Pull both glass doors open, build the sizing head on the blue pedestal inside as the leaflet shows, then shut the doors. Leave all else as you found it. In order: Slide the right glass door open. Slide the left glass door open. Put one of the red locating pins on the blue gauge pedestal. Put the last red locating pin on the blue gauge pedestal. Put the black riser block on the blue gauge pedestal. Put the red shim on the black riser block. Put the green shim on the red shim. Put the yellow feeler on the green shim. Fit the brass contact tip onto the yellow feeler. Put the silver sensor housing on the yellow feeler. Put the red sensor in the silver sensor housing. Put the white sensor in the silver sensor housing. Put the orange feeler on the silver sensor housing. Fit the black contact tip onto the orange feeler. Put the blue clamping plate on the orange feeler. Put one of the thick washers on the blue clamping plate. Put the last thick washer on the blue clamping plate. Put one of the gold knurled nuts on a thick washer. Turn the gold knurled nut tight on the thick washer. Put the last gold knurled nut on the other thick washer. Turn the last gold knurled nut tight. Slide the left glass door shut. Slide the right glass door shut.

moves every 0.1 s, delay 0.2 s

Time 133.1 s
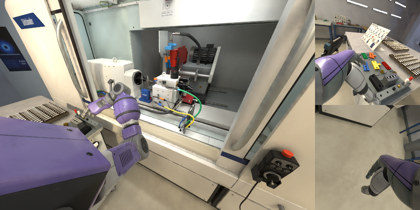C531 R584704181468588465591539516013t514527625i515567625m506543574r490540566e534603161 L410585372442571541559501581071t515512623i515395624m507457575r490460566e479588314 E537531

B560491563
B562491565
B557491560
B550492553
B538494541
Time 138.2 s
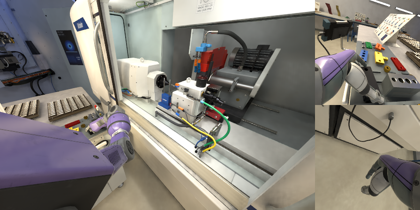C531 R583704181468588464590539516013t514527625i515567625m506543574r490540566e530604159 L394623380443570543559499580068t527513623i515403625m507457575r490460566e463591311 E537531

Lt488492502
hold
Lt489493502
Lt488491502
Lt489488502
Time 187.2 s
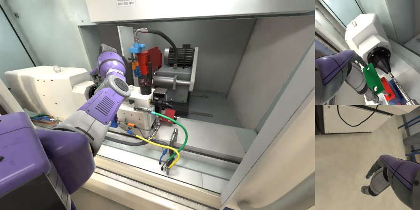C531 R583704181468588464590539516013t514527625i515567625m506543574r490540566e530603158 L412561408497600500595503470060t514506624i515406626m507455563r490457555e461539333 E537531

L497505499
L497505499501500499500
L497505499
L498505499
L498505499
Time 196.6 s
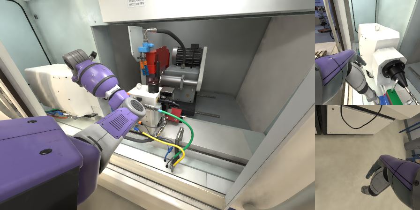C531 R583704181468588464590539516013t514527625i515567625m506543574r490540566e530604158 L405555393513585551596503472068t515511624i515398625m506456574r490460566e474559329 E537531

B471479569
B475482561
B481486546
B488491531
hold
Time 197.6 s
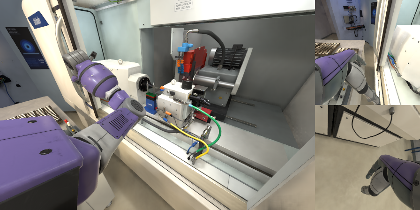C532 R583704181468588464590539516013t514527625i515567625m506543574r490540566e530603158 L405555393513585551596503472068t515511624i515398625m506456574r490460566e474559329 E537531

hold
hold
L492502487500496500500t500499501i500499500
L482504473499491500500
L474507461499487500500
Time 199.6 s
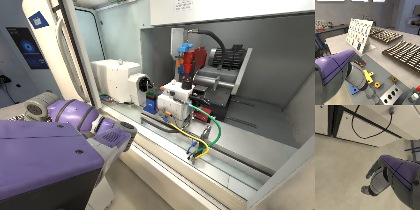C531 R583704181468588464590539516013t514527625i515567625m506543574r490540566e530604158 L362592332472587539583501556067t515509624i515397625m506456574r490460566e465581319 E537531

L484541468499491500500
L486537471499492500500
L488532476499493500500
L491524481499494500500
L495513490
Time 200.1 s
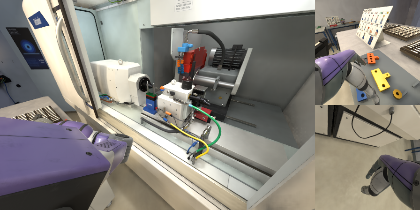C531 R583704181468588464590539516013t514527625i515567625m506543574r490540566e530604158 L354612316466588533573502568067t515509624i515397625m506456574r490460566e462589313 E537531

hold
hold
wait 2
L491506509
L482512518
L477515522500500499500
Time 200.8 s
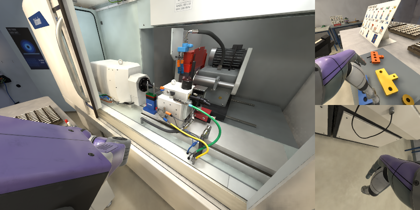C531 R583704181468588464590539516013t514527625i515567625m506543574r490540566e530604158 L353615314465588532571503570067t515509624i515397625m506456574r490460566e460590312 E537531

L478516521
L484515515
L491516510
L496515504
L499515502
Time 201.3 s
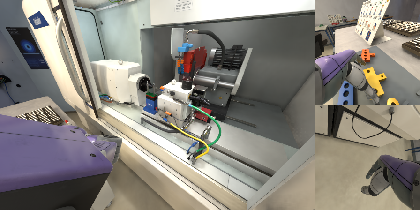C531 R583704181468588464590539516013t514527625i515567625m506543574r490540566e530604158 L343623323466589532571502570067t515509624i515397625m506456574r490460566e451588312 E537531

L500510500
L500504500
Lt499500500
hold
Lt499498501i500505501
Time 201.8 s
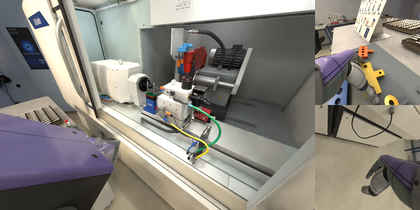C531 R583704181468588464590539516013t514527625i515567625m506543574r490540566e530604158 L342628324466588532571502570068t515510623i515397625m506456574r490460566e451589311 E537531

Lt500498501i500507501
hold
Lt500496501i500502500
Lt500489503i500507502m500500498r500500499
Lt500482503i500514502m500500497r500500497
Lt499481503i500517502m500500497
Lt500481503m500500497r500500497
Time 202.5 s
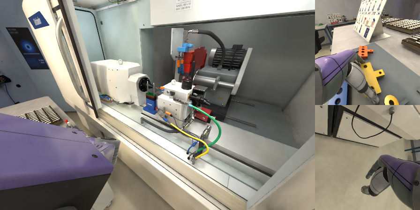C531 R583704181468588464590539516013t514527625i515567625m506543574r490540566e530604158 L342628324466588532571502570063t515507624i515403626m506456573r490460565e451589311 E537531

Lm500500497r500500497
Lm500500497
Lm500500497r500500497
L500498500
L500488500m500500497r500499497
L500474501
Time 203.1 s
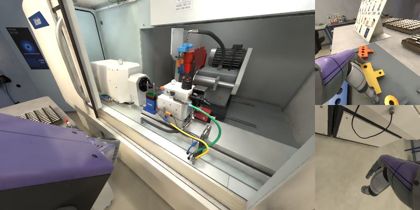C531 R583704181468588464590539516013t514527625i515567625m506543574r490540566e530604158 L342628324466589532571502570061t515507625i515406626m506456567r490460559e451589311 E537531

L502458503t500481503m500500497r500499498
L506450507500501500500
L514451517500506500500m500499498r500499499
L522458528500510500500e513491509
L527464535500512500500e517493508
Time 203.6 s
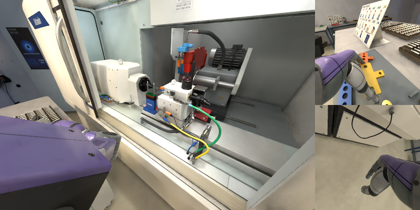C531 R583704181468588464590539516013t514527625i515567625m506543574r490540566e530604158 L344611326466588532572502570061t514507625i515405626m506456564r490458556e453583317 E537531

L529467537500513500500e518491508
L530468538500513500500
L530468539501513500500
L530469539501513500500
L531470539500512500500
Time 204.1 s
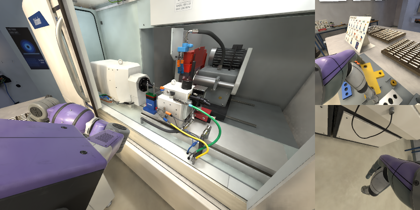C531 R583704181468588464591539516013t514527625i515567625m506543574r490540566e530604158 L358593344474588539585502553062t514507625i515405626m506455563r490458556e461578321 E537531

L532472540500513500500
L532474541500514500500
L532476541501514500500
L533477542501515500500
L533480542500516500500
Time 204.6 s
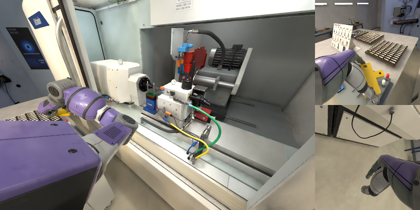C531 R583704181468588464590539516013t514527625i515567625m506543574r490540566e530604158 L375578365483588544595503532062t514507625i515405626m506455563r490458556e469571325 E537531

L533482543500517500500
L534484544500517500500
L535486544501517500500
L535488544501517499500
L534489544501516499500
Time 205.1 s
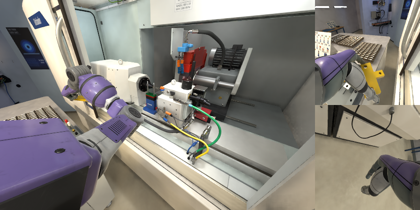C531 R583704181468588464590539516013t514527625i515567625m506543574r490540566e530604158 L393569387496588546600503503062t514507625i515405626m506455563r490458556e473564328 E537531

L535490545500515500500
L535492546500515500500
L534493545501514500500
L535493545501514500500
L533494542501512500500
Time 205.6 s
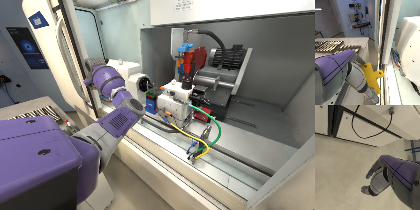C531 R583704181468588464590539516013t514527625i515567625m506543574r490540566e530604158 L411564410509589545597502476062t514507625i515405626m506455563r490458556e473555330 E537531

L530495539501511500500
L524497532501509499500
L518498524501507499500
L510498513
L503498505
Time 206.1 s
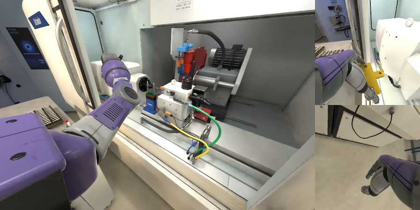C531 R583704181468588464590539516013t514527625i515567625m506543574r490540566e530604158 L427562430518589543591502458062t514507625i515405626m506455563r490458556e468544333 E537531

hold
hold
B501500499
B509497491
B523492476
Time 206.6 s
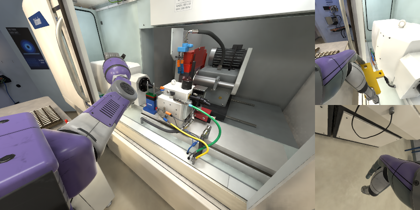C531 R583704181468588464590539516013t514527625i515567625m506543574r490540566e530604158 L428561432519588543590502456062t514507625i515405626m506455563r490458556e467543333 E537531

B538486461
B547482453
B546482454
B538486461
L496498496t502481503r500499500 B523492477
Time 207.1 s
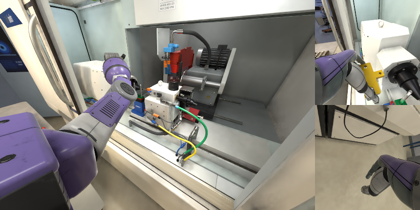C532 R583704180468588464590539516013t514527625i515567625m506543574r490540566e531603159 L429562432519588543590502456062t514507625i515405626m506455563r490458556e470543334 E537531

hold
hold
hold
hold
hold
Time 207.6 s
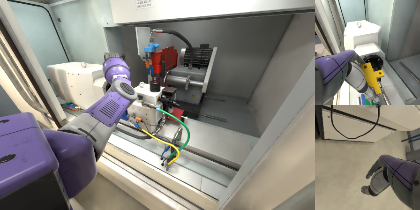C531 R583704181468588464590539516013t514527625i515567625m506543574r490540566e531604158 L428561432519588543590502456062t515507625i515405626m506455563r490457556e467543333 E537531

hold
hold
hold
L500503499500500497500
L500506499499500494500
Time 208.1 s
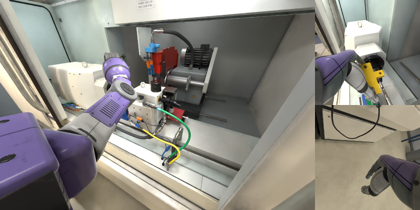C531 R583704181468588464590539516013t514527625i515567625m506543574r490540566e530604158 L428561432519588543590502456062t515507625i515405626m506455563r490457556e467543333 E537531

L499508499498500492500
L499507499498500491500
L499506499499500492500
L500505499499500494500
hold
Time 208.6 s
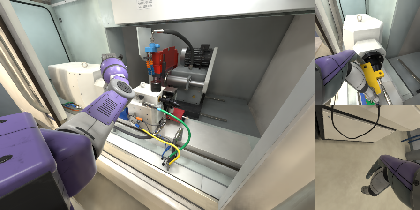C531 R583704181468588464590539516013t514527625i515567625m506543574r490540566e530604158 L429565432530586541589490456062t515507625i515405626m506455563r490457556e464542333 E537531

L500500500500500499500
hold
hold
L500500499t500481503
L500502499
L501505500
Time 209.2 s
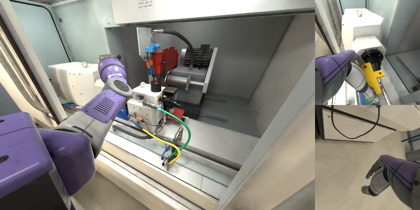C531 R583704181468588464590539516013t514527625i515567625m506543574r490540566e530604158 L429566432533585541589487456062t515507625i515405626m506455563r490457556e463541333 E537531

L500506500
L500506500
L500505500
L500505500
L500506500
